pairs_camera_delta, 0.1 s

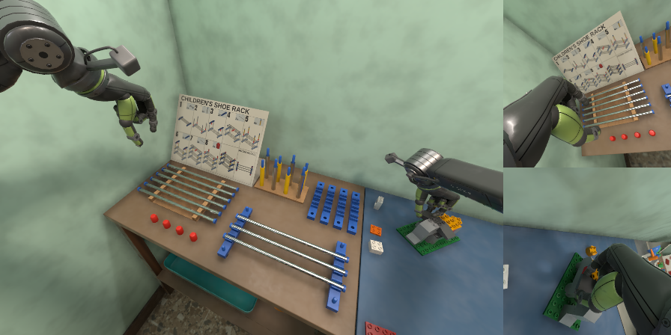R 541 138 640, 8 89 45, 94 -21 25, 15, tips 14 26 124, 15 67 125, 6 45 62, -12 46 113, -22 42 51. L -234 -75 451, 0 76 65, -17 64 -75, 25, tips 15 -19 125, 15 -75 125, 6 -44 74, -10 -40 67, -21 -39 59. Base. Camera 598, 0 -76 -65

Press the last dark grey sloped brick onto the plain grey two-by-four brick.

R: position x=+0 y=+1 z=+1 rotation rx=+0.1 ry=-0.1 rz=+0.0 grip=+2 thumb thumb_x=+0 thumb_y=-2 thumb_z=+0 index index_x=+0 index_y=+2 index_z=+0 middle middle_x=+0 middle_y=+0 middle_z=+0 ring ring_x=+0 ring_y=+0 ring_z=+0 little little_x=+0 little_y=-1 little_z=+0 | L: position x=+0 y=+0 z=+0 rotation rx=+0.0 ry=+0.0 rz=+0.0 grip=+1 thumb thumb_x=+0 thumb_y=+0 thumb_z=+0 index index_x=+1 index_y=+0 index_z=+0 middle middle_x=+0 middle_y=+0 middle_z=+0 ring ring_x=+0 ring_y=+0 ring_z=+0 little little_x=+0 little_y=+0 little_z=+0 | base forward=+0 left=+0 turn_left=+0.0
